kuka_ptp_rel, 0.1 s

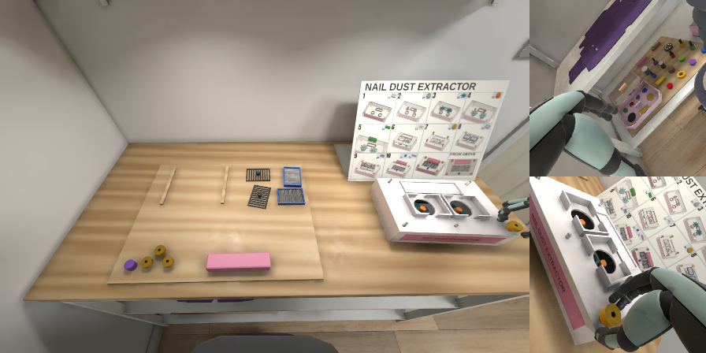R joints 106 117 -129 87 161 -44 -57, 395 -592 881, 0 0 -100, 93 37 0, 33, tips 13 17 104, 20 62 106, 6 62 106. L joints -37 25 -17 82 39 9 -22, 70 331 469, 0 0 -100, -100 0 0, 81, tips 13 10 103, 18 -89 104, 3 -89 105. Torso joints 192. Base. Head 0 38. Camera 175 -2 1309, 66 0 -75, 0 -100 0

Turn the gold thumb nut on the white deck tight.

R: GRIP(31.7)
R: SET_thumb({thumb_x 0.1, thumb_y 1.3, thumb_z 0.5})
R: SET_index({index_x 0.0, index_y -1.5, index_z 0.0})
R: SET_middle({middle_x -0.5, middle_y -1.5, middle_z 0.0})
